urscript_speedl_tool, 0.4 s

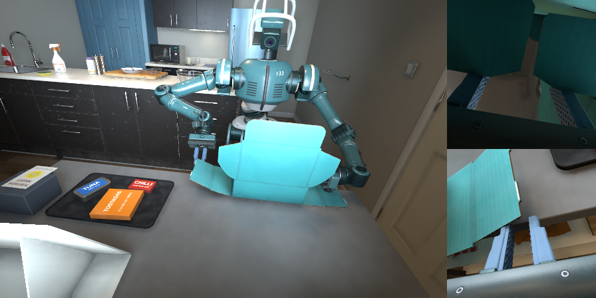R -76 438 722, -6 61 -79, -99 4 10, 20. L 285 394 616, -100 1 8, -8 -2 -100, 74. Base. Camera 477, 2 46 89, 100 -5 0

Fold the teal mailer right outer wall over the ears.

speedl(in_tool([0.127, -0.114, -0.089, 0.15, -0.53, 0.15]), a=5) # right
rq_move(209) # right
speedl(in_tool([0.000, 0.000, 0.000, 0.00, 0.00, 0.00]), a=5) # left
rq_move(82) # left
set_base([0.000, 0.000, 0.000])
